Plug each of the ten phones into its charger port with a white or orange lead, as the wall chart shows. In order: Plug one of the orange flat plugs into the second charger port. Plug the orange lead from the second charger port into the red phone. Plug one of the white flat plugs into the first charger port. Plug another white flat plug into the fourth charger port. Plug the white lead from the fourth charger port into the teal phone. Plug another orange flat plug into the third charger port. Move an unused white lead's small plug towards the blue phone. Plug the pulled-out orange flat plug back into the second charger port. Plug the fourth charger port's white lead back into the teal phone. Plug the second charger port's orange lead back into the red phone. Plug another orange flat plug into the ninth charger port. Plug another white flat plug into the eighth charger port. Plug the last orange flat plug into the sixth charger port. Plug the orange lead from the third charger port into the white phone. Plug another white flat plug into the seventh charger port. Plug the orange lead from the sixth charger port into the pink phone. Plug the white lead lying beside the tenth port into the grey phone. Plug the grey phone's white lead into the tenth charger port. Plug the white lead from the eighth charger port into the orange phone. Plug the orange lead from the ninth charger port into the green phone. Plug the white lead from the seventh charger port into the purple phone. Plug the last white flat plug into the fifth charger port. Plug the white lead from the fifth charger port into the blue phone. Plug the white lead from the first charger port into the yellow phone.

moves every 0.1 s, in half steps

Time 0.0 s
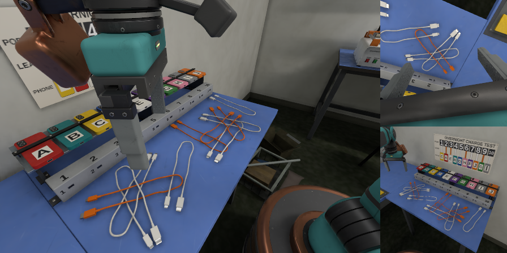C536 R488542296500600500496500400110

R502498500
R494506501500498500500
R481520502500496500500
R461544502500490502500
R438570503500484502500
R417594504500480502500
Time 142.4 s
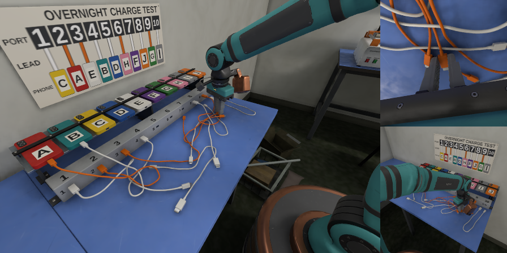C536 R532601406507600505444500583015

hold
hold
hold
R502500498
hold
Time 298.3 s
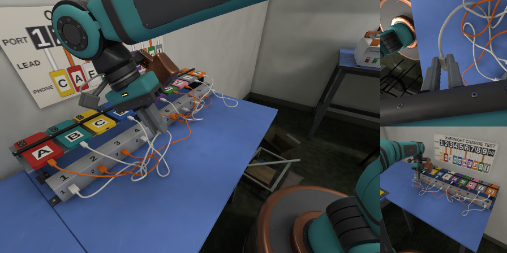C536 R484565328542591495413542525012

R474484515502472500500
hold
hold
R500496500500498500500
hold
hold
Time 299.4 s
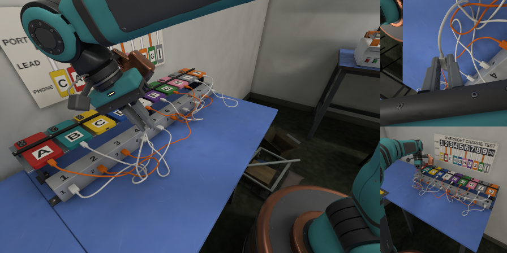C536 R475565332541591508409542497012

R439510525500432502500
R437512527500432502500
R435516526500432500500
R437524527502432500500
R434532528502430500500
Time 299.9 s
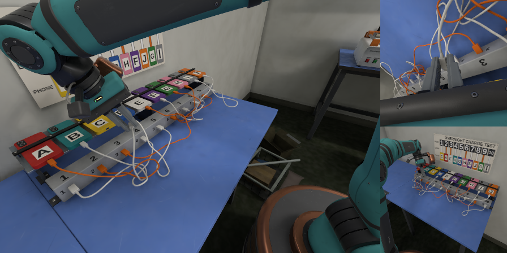C536 R463569337534591525419542458012

R436540529502430502500
R436544529500432502500
R434548530500438502500
R436548531500448502500
R443536528500464502500
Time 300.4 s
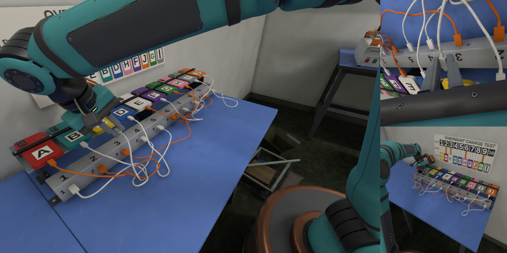C536 R450577343521591536443541429012

R456524525
R471510518
hold
hold
hold
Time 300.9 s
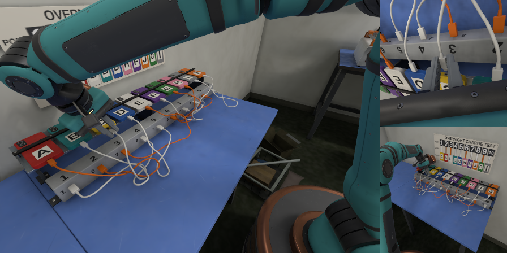C536 R445580346518591537447541426012

hold
R500498500502498500500
R498498502503498497500
R495496503506498491500
R492496507
R490496508
R490496508
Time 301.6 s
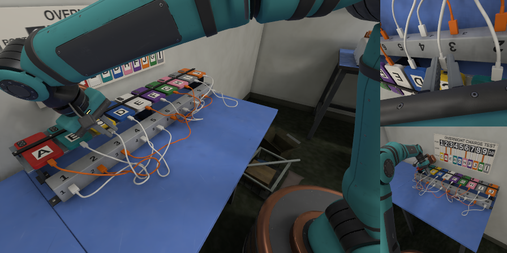C536 R444580346521589540449545426012

R490496508
R490498508
R488498510
hold
R490498508502498502500
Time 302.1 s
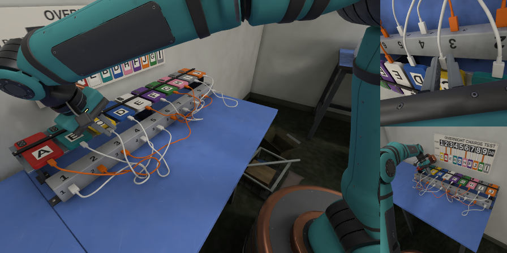C536 R443579347523589539449545427012

hold
R495498503
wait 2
R498498502500498502510
R500498502500498502505
R502498500
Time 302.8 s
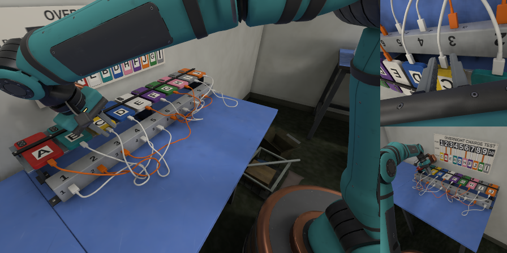C536 R442580348522589540450545426017

R505496497
R502482490
R497466485500500502540
R501438478500500502540
R510414472495500503539
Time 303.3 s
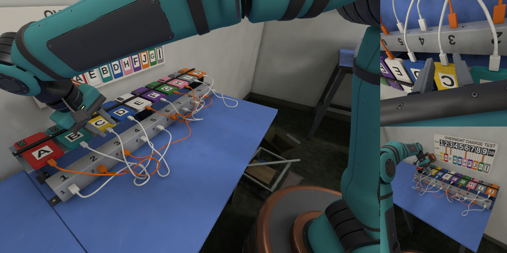C536 R442576347521589539450545426043

R538396467483502511500
R567388464469502518500
R595388462458502523500
R607392462451502526500
R602402465453502526500
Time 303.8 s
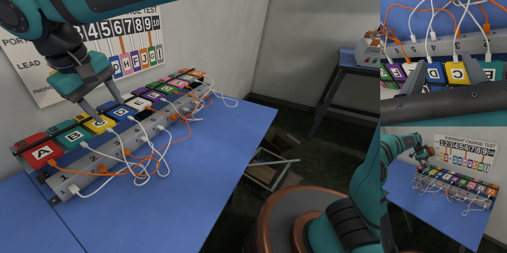C536 R453557340512597522445525420060

R589416469458504523500
R569436476469502520500
R549454482477502513500
R529472488
R516484493
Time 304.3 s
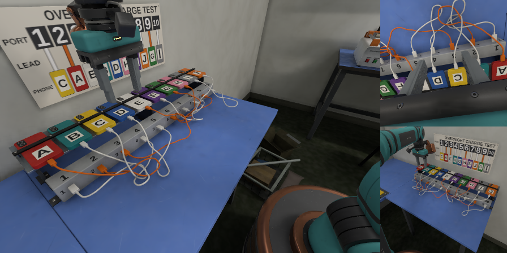C536 R466545336500600502443501418060

hold
hold
hold
hold
hold
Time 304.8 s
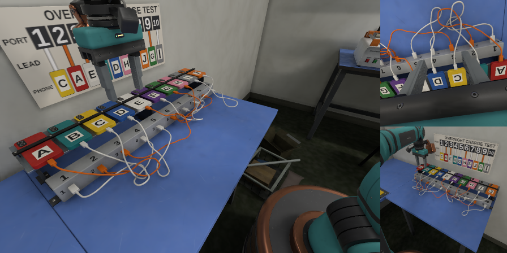C536 R467544335500600501443500418060

hold
hold
hold
hold
hold
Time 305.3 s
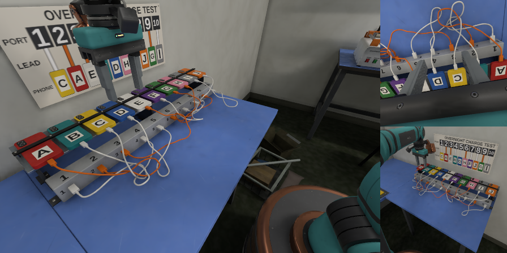C536 R467544335500600501443500418060

done
